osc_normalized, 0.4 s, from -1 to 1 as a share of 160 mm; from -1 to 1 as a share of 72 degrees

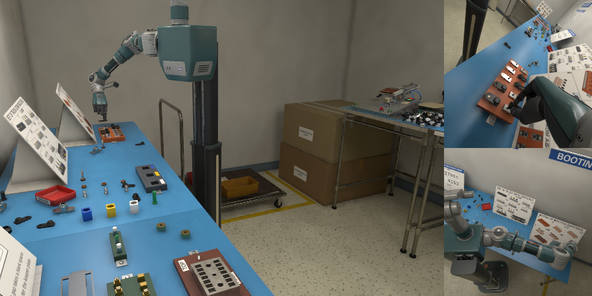R 96 -596 984, 0 0 -100, 43 90 0, 1, tips 15 35 124, 16 57 126, 7 45 63, -10 43 56, -22 42 51. Base. Camera 1039 1085 1389, -72 -62 -30, -66 75 1

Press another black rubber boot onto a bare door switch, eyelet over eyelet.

[0.007, 0.007, -0.004, 0.000, 0.000, 0.000, 0.99, 0.000, 0.000, 0.000, 0.000, 0.000, 0.000, 0.000, 0.000, 0.000, 0.000, 0.000, 0.000, 0.000, 0.000, 0.000, 0.000, 0.000, 0.000]
